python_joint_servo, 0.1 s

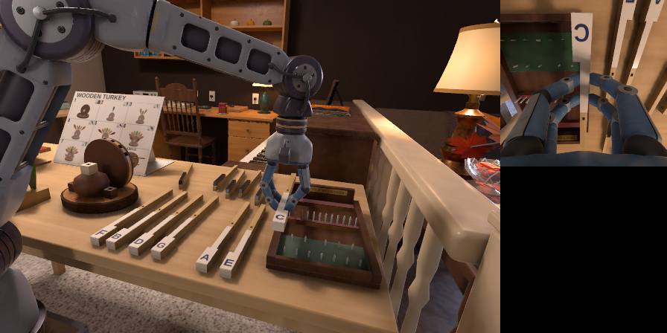R joints 59 23 83 1 75 -153, 610 -488 95, 0 1 -100, -7 100 1, 8, tips 18 -10 147, 18 14 147, -18 12 146, -18 -12 146. Torso joints 116. Camera 77 -564 344, 91 26 -31, 29 -96 3
arm.servo_j([1.024, 0.401, 1.446, 0.010, 1.302, -2.666])
arm.gripper.move(0.008)
arm.move_thumb(0.018, -0.010, 0.147)
arm.move_index(0.018, 0.014, 0.147)
arm.move_middle(-0.018, 0.012, 0.146)
arm.move_ring(-0.018, -0.012, 0.146)
torso.move(0.116)

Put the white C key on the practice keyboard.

arm.servo_j([1.027, 0.417, 1.438, 0.009, 1.289, -2.669])
arm.gripper.move(0.000)
arm.move_thumb(0.018, 0.002, 0.142)
arm.move_index(0.018, -0.004, 0.140)
arm.move_middle(-0.018, -0.004, 0.140)
arm.move_ring(-0.018, 0.003, 0.139)
